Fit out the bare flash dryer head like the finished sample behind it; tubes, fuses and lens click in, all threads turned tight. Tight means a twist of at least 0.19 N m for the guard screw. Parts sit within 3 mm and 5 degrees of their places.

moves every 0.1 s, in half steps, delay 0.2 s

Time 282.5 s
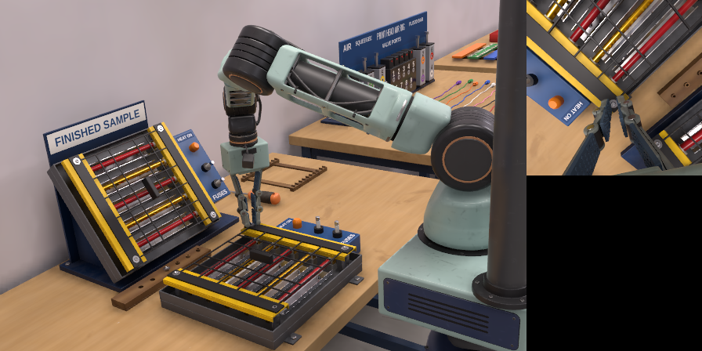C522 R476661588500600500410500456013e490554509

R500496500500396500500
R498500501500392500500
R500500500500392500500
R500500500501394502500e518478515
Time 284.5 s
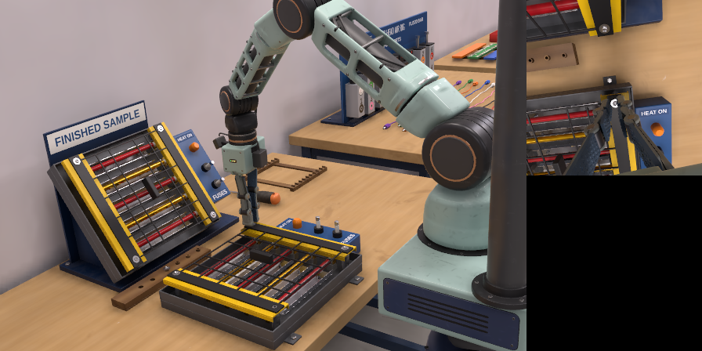C522 R476660588500600500529500596013e514537529

R500500500500392500500
R500502500500392500500
R501502502500394500500
R500500500500394500500
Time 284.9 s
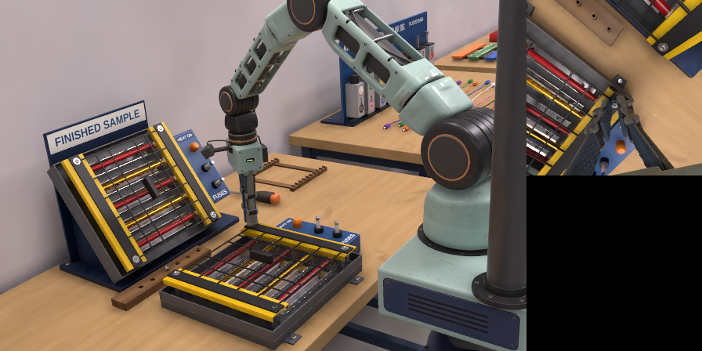C522 R476660588500600500451500587013e520536534

R500500500500394500500e521502520
R500502500500400500500
R500508500500432500500
R500514500500474500487
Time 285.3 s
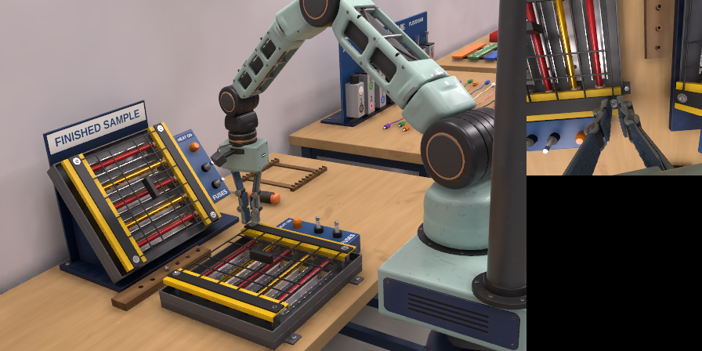C522 R476661588500600500404500527013e526537538

R500510500500532500500
R500510500500584500500
R497510499498608501500
R497510499498612501500
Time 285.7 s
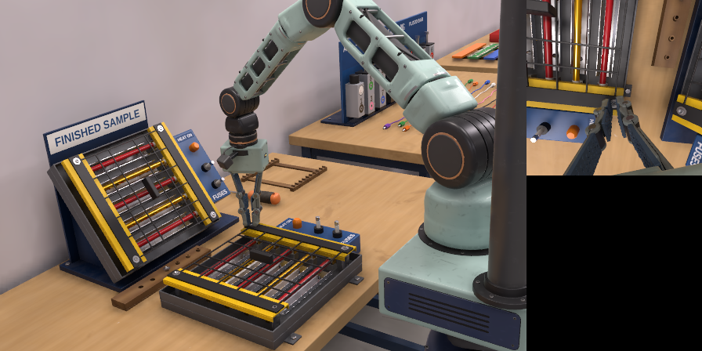C522 R476661588500600500410500543008e524537538

R497510499500612500500
R497510499500612500500
R497510499500612500500
R497510499499612498500e463510474
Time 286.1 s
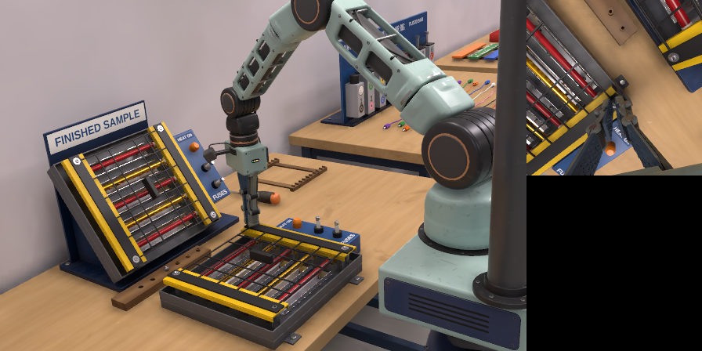C522 R476661588500600500470500595008e519537533

R497510499499612498500e463512474
R497510499500612500500e466512476
R497510499500614500500e468512475
R497510499500614500500e469514477
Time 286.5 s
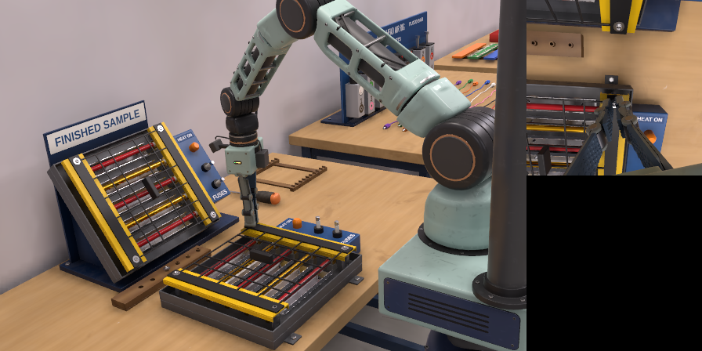C522 R476661588500600500550500587008e512538528

R496510498500614500500e469514477
R496510498500614500500e469516477
R496510498498614501500e469518477
R496510498498614501500e470520478
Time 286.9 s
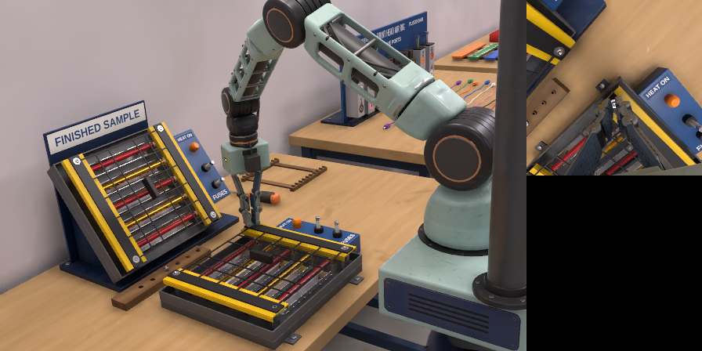C522 R476661588500600500598500522008e506540523

R496510498500616500500
R496510498499616498500
R496510498499612498500
R496510498500614500500
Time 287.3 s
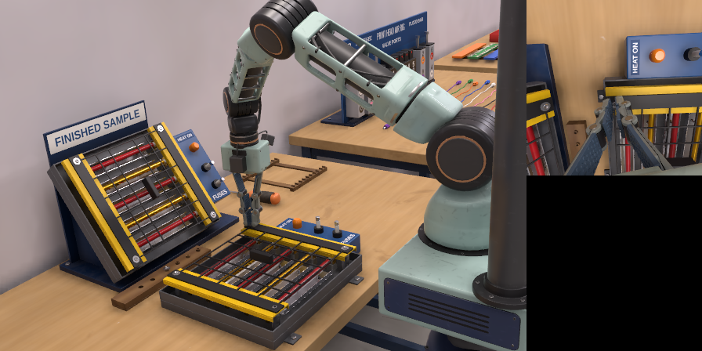C522 R476661588500600500582500443008e501543518

R496510498500614500500
R496510498498614501500
R496510498498612501500
R496510498499612498500e473530479
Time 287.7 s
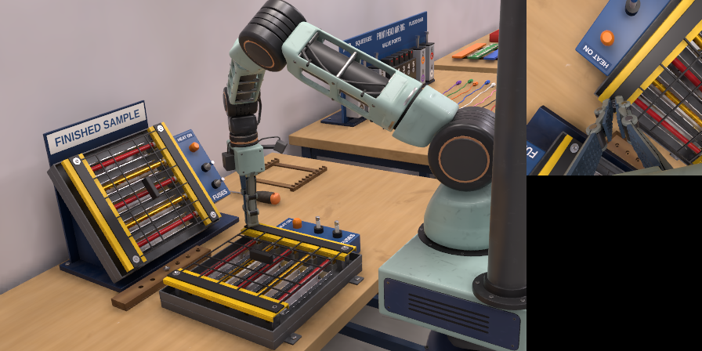C522 R476661588500600500512500401008e496547514

R496510498499612498500e473532479
R496510498499616498500e477530481
R496510498500614500500e481528484
R496508498500604500500e482528485
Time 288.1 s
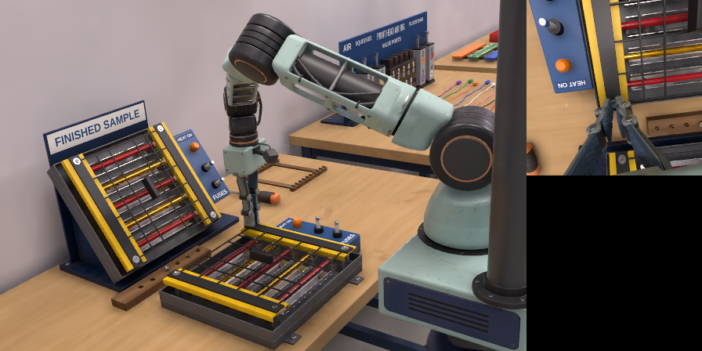C522 R476661588500600500435500424008e492552511

R496508498500566500500
R496508498500528500500
hold
hold
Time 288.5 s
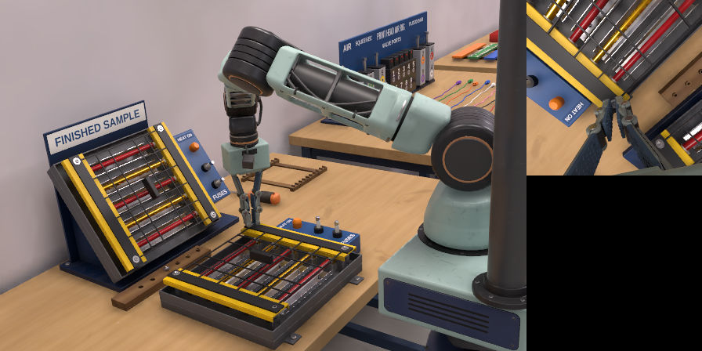C522 R476661588500600501407500464008e490555508

R496500498498492501510
R496494498498480501505
R497492499500446500500
R498494501500412500500
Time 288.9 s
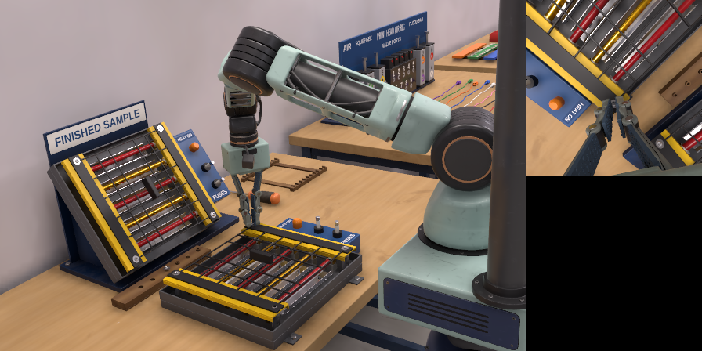C522 R476661588500600500409500458013e490555509

R498498501501398502500
R500500500501394502500e515480512
R502500499500394500500
R498500501500394500500
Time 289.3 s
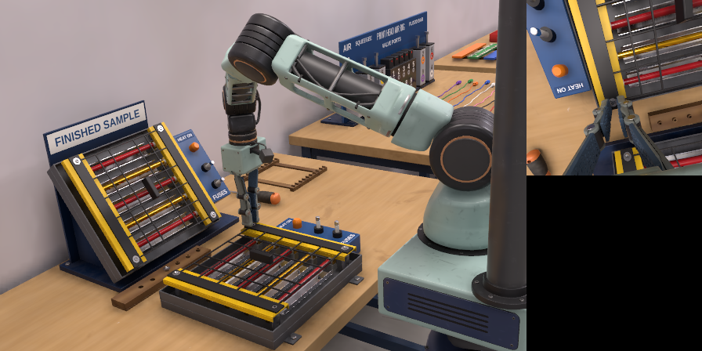C522 R476660588500600500461500408013e493550511

R498500501501392502500
R500500500501390502500
R502498499500392500500
R500500500500392500500
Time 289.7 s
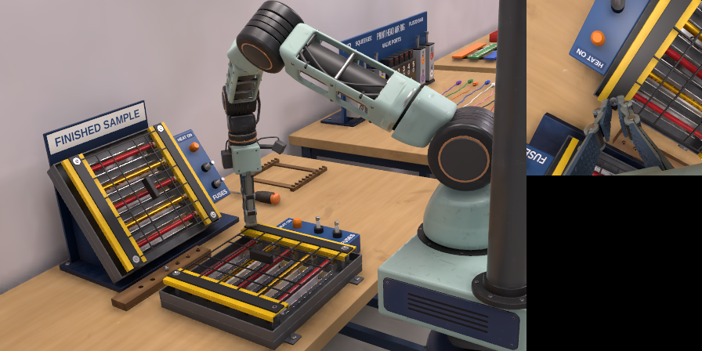C522 R476660588500600500539500408013e498545515

R500500500500392500500e519486516
R500500500500390500500
R500500500500394500500
R501500502501392502500
